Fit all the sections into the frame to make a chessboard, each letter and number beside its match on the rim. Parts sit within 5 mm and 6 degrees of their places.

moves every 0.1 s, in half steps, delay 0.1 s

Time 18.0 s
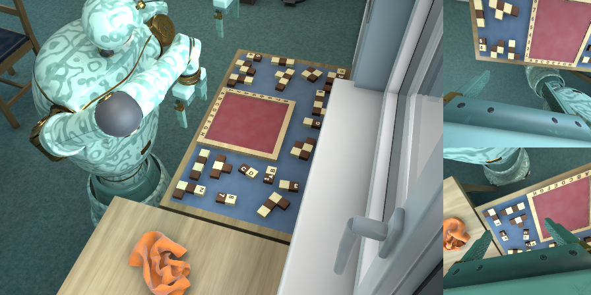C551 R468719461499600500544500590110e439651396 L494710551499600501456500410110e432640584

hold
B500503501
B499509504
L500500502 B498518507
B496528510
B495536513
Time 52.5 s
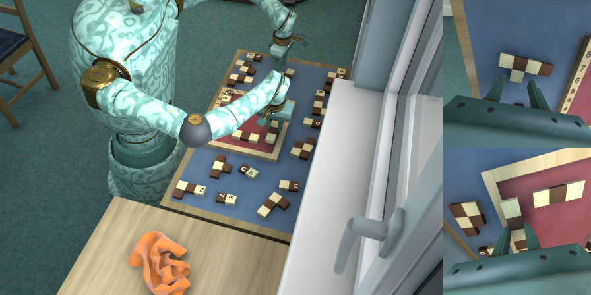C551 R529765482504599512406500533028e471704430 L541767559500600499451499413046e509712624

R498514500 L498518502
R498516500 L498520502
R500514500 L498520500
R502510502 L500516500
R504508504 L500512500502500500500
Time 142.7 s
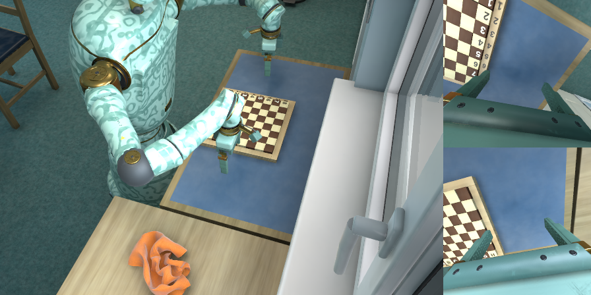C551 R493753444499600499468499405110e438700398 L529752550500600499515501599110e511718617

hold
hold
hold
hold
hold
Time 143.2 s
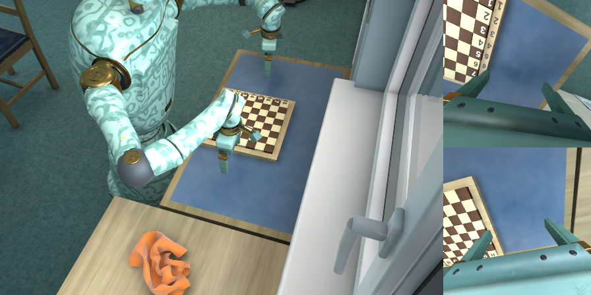C551 R493753444499600499468499405110e438700398 L529752550500600499515501599110e511718617

done
